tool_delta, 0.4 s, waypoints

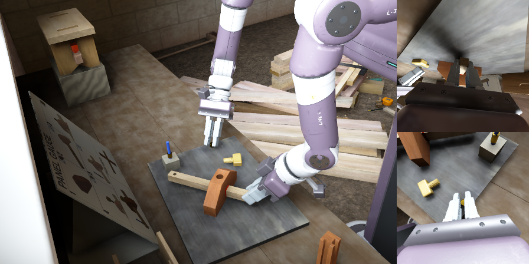R -18 643 856, -22 80 -56, -93 -1 36, 14. L 71 630 619, -58 77 27, -43 0 -90, 19. Base. Camera 676, -5 58 82, 100 9 0

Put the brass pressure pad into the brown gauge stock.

R593465482500500500486 L500500499500499500481 B500500500
